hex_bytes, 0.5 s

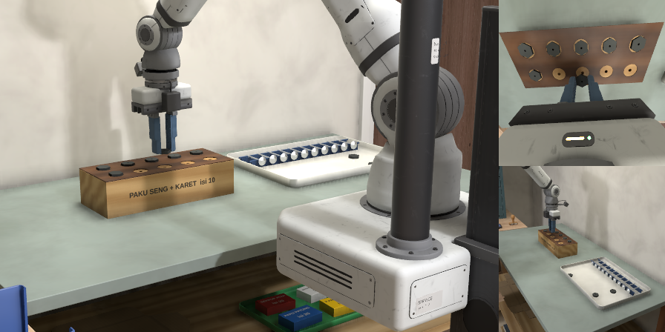R -169 389 1602, 1 100 0, 79 -1 61, 22. Base. Camera 506, 0 26 97, 100 0 0

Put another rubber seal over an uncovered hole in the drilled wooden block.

81F5BD8AA81280885BD9E800800800
